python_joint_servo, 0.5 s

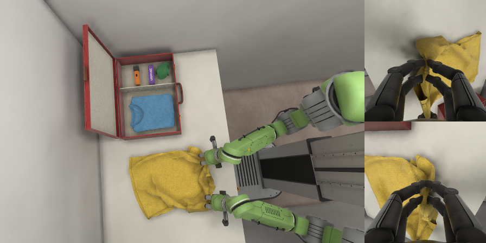R joints -20 -25 21 111 139 106 -21, 408 -109 100, 35 0 -94, -93 -12 -34, 0, tips 19 -5 147, 18 5 147, -18 5 145, -18 -7 145. L joints -25 -39 49 93 140 102 -13, 407 87 111, 34 0 -94, 94 -9 34, 0, tips 18 9 145, 18 -7 144, -18 -8 144, -18 6 144. Torso joints 834. Base. Camera 515 -77 1257, -2 -19 -98, -99 12 -1
right.servo_j([-0.355, -0.435, 0.365, 1.936, 2.430, 1.857, -0.372])
right.gripper.move(0.000)
right.move_thumb(0.019, -0.005, 0.147)
right.move_index(0.018, 0.005, 0.147)
right.move_middle(-0.018, 0.005, 0.145)
right.move_ring(-0.018, -0.007, 0.145)
left.servo_j([-0.428, -0.681, 0.852, 1.625, 2.450, 1.778, -0.227])
left.gripper.move(0.000)
left.move_thumb(0.018, 0.009, 0.145)
left.move_index(0.018, -0.007, 0.144)
left.move_middle(-0.018, -0.008, 0.144)
left.move_ring(-0.018, 0.006, 0.144)
torso.move(0.834)
base.move(0.000, 0.000, 0.000)

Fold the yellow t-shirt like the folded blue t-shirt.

right.servo_j([-0.346, -0.457, 0.353, 1.950, 2.447, 1.838, -0.350])
right.move_thumb(0.019, 0.019, 0.132)
right.move_index(0.018, -0.030, 0.124)
right.move_middle(-0.018, -0.023, 0.127)
right.move_ring(-0.018, 0.022, 0.128)
left.servo_j([-0.427, -0.700, 0.834, 1.640, 2.463, 1.754, -0.202])
left.move_thumb(0.019, -0.010, 0.135)
left.move_index(0.018, 0.018, 0.129)
left.move_middle(-0.018, 0.018, 0.129)
left.move_ring(-0.018, -0.020, 0.129)
